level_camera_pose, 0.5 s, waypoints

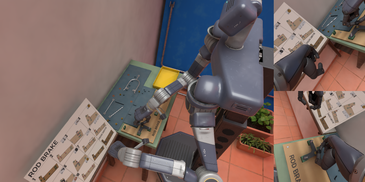R 24 970 566, 0 100 0, -96 0 -28, 3, tips 18 33 106, 18 58 108, 7 45 63, -10 42 57, -22 42 51. L -85 940 371, 0 100 0, 66 0 -75, 8, tips 18 -30 106, 18 -64 108, 6 -43 74, -10 -40 66, -22 -39 60. Base. Camera 1005, 0 76 65, 100 0 0
R506743391500600500404500472003t500500500i500500500m500500500r500500500l500500500 L479735343500600500566500425008t500500500i500500500m500500500r500500500l500500500 B500500500

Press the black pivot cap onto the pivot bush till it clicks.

R507744391500600500404500472000t502515492i503484490l501499501 L479735343500600500566500425009t501500500i501501500r500500499l500500499 B501499500
